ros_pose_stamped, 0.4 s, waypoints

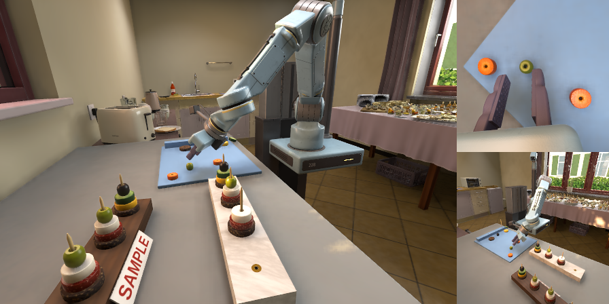R 287 -526 67, -41 -53 -74, -79 61 0, 30. Camera 903 -577 269, -92 22 -32, 24 97 -4
pose: {position: {x: 0.2870, y: -0.5258, z: 0.0674}, orientation: {x: 0.413, y: -0.836, z: 0.158, w: 0.325}}
gripper: {position: 0.0297}

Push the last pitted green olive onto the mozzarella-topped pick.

pose: {position: {x: 0.2783, y: -0.5425, z: 0.0309}, orientation: {x: 0.413, y: -0.836, z: 0.158, w: 0.325}}
